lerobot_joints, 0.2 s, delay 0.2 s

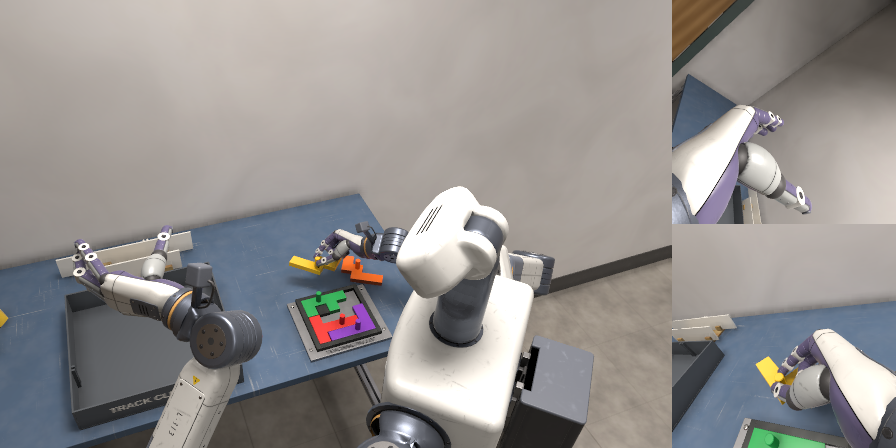R joints -37 47 23 120 28 -31 90, 461 -432 116, 62 48 -62, 63 -78 2, 2, tips 15 36 125, 15 60 126, 6 44 66, -10 41 59, -22 41 53. L joints 72 36 -23 134 30 -90 134, 514 145 634, 67 -74 7, -74 -67 1, 96, tips 15 12 123, 21 -106 124, 4 -106 125, -13 -107 122, -28 -104 102. Torso joints 788. Camera 7 624 1220, 28 -71 -65, -92 -39 3
{"right_j1.pos": -37.0, "right_j2.pos": 47.0, "right_j3.pos": 23.3, "right_j4.pos": 120.4, "right_j5.pos": 27.8, "right_j6.pos": -31.3, "right_j7.pos": 89.7, "right_grip.pos": 2, "right_thumb_x.pos": 15.3, "right_thumb_y.pos": 35.7, "right_thumb_z.pos": 124.6, "right_index_x.pos": 15.5, "right_index_y.pos": 60.3, "right_index_z.pos": 125.6, "right_middle_x.pos": 6.2, "right_middle_y.pos": 44.2, "right_middle_z.pos": 65.8, "right_ring_x.pos": -9.8, "right_ring_y.pos": 40.9, "right_ring_z.pos": 58.8, "right_little_x.pos": -21.5, "right_little_y.pos": 40.5, "right_little_z.pos": 53.2, "left_j1.pos": 71.6, "left_j2.pos": 35.7, "left_j3.pos": -22.8, "left_j4.pos": 133.7, "left_j5.pos": 29.8, "left_j6.pos": -90.3, "left_j7.pos": 133.6, "left_grip.pos": 100, "left_thumb_x.pos": 15.0, "left_thumb_y.pos": 12.0, "left_thumb_z.pos": 123.1, "left_index_x.pos": 21.1, "left_index_y.pos": -105.6, "left_index_z.pos": 124.2, "left_middle_x.pos": 4.0, "left_middle_y.pos": -106.2, "left_middle_z.pos": 125.3, "left_ring_x.pos": -12.6, "left_ring_y.pos": -106.9, "left_ring_z.pos": 121.5, "left_little_x.pos": -28.2, "left_little_y.pos": -104.4, "left_little_z.pos": 102.2, "t1.pos": 787.7}

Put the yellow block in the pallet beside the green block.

{"right_j1.pos": -65.3, "right_j2.pos": 62.8, "right_j3.pos": 35.1, "right_j4.pos": 119.8, "right_j5.pos": 49.7, "right_j6.pos": -8.1, "right_j7.pos": 76.1, "right_grip.pos": 0, "right_thumb_x.pos": 15.3, "right_thumb_y.pos": 42.6, "right_thumb_z.pos": 122.7, "right_index_x.pos": 16.5, "right_index_y.pos": 53.0, "right_index_z.pos": 123.5, "right_middle_x.pos": 6.1, "right_middle_y.pos": 44.1, "right_middle_z.pos": 65.6, "right_ring_x.pos": -9.9, "right_ring_y.pos": 40.6, "right_ring_z.pos": 59.0, "right_little_x.pos": -21.0, "right_little_y.pos": 40.1, "right_little_z.pos": 53.8, "left_j1.pos": 71.9, "left_j2.pos": 35.6, "left_j3.pos": -22.8, "left_j4.pos": 133.5, "left_j5.pos": 29.9, "left_j6.pos": -90.4, "left_j7.pos": 133.6, "left_grip.pos": 100, "left_thumb_x.pos": 15.0, "left_thumb_y.pos": 12.0, "left_thumb_z.pos": 123.1, "left_index_x.pos": 21.1, "left_index_y.pos": -105.6, "left_index_z.pos": 124.2, "left_middle_x.pos": 4.0, "left_middle_y.pos": -106.2, "left_middle_z.pos": 125.3, "left_ring_x.pos": -12.6, "left_ring_y.pos": -106.9, "left_ring_z.pos": 121.5, "left_little_x.pos": -28.2, "left_little_y.pos": -104.4, "left_little_z.pos": 102.2, "t1.pos": 786.5}
